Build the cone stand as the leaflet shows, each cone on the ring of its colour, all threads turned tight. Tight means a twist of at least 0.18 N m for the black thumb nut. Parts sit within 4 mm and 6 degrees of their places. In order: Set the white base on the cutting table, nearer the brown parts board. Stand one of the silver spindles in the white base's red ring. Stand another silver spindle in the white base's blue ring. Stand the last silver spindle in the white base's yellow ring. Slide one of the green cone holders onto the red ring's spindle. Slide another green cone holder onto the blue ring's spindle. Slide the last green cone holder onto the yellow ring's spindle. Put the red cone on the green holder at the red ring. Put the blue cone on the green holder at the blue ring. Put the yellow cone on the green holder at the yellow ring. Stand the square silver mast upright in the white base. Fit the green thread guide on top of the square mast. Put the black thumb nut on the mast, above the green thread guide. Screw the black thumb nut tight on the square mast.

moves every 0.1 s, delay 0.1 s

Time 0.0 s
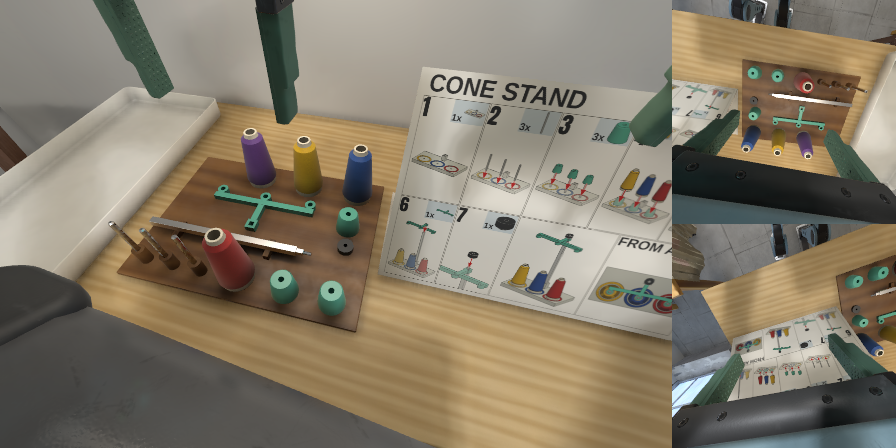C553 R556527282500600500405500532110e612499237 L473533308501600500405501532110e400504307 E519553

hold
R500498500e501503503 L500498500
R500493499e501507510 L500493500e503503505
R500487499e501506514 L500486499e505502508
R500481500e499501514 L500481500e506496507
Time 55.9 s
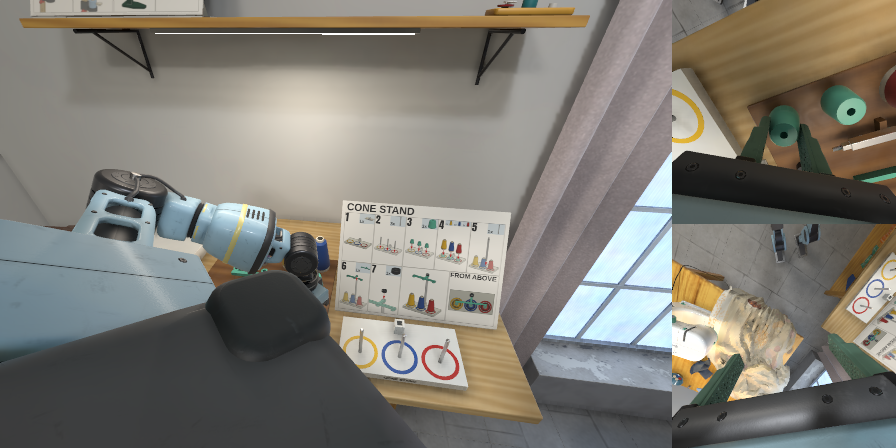C535 R592539253500600500439500579110e608520186 L479650366501600500424500566036e414559350 E553534

L507454498500503500500
L516454495500503501500
L527460492500503501500
L538471488500503500500
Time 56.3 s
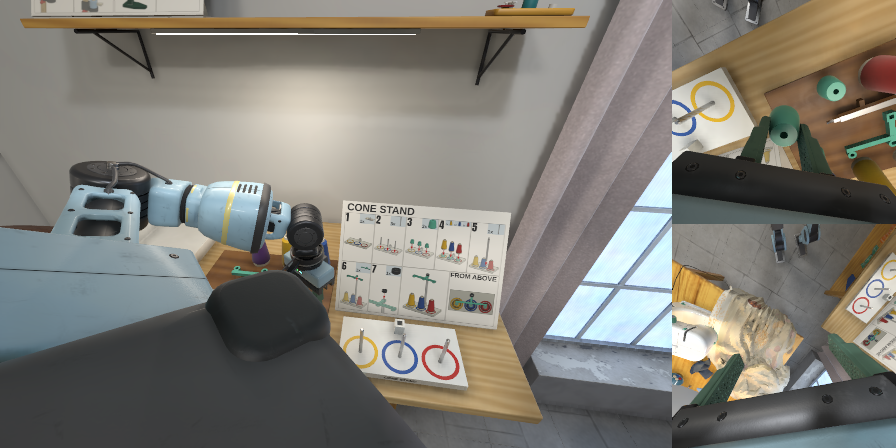C535 R592539253500600501439500579110e609520186 L484632365500600500427500568036e412554349 E553534

L546482486500503500500e534512517
L549490484500503500500
L550492484500503500500
L549494483500503500500
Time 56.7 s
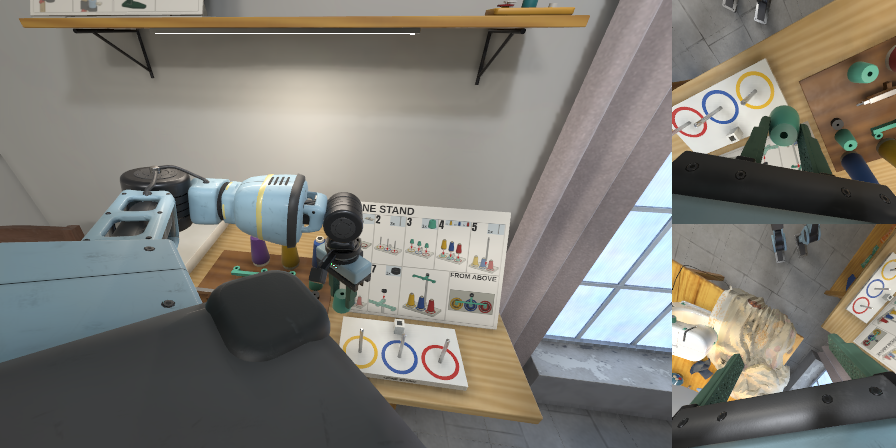C535 R592539253500600500439500579110e608520186 L503624358500600500430500572036e425559355 E553534

L549494484500503499500
L551494484500503499500
L550495484500503500500
L549495484500503500500e551504502
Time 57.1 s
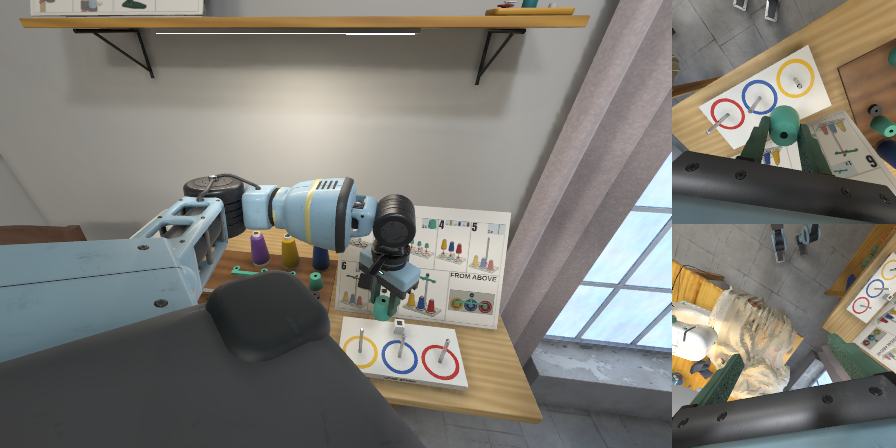C535 R592539253500600500439500579110e608520186 L525622352500600500434500575036e446565360 E553534

L549494484500503499500
L550495484500503499500
L549497484500503500500
L540506486500503500500
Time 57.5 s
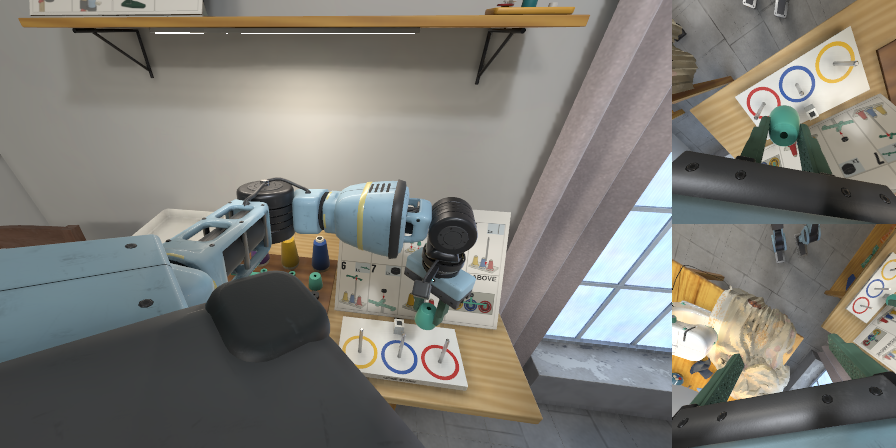C535 R592539253500600500439500579110e608519186 L546619345501600500437501578036e468567359 E553534

L526518491501503500500
L512520496
hold
L500502501500500499500
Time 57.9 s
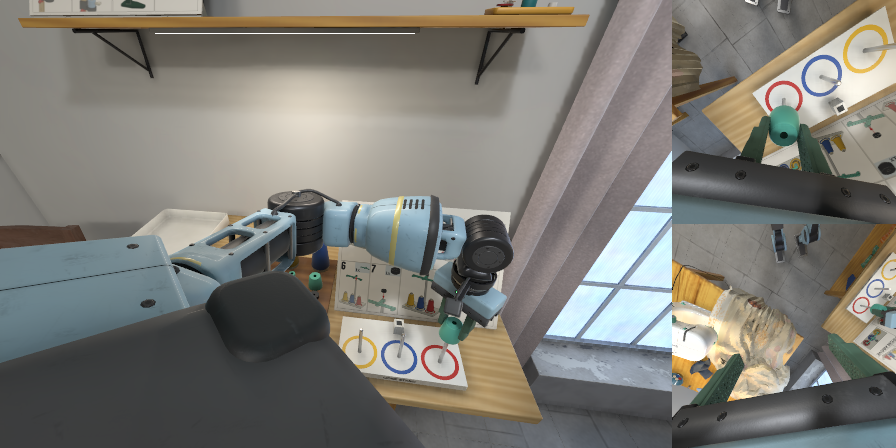C535 R592539253500600500439500579110e608519186 L556625341500600500439500580036e480570355 E553534

hold
L500500500
L500501500499500500500
L500504499
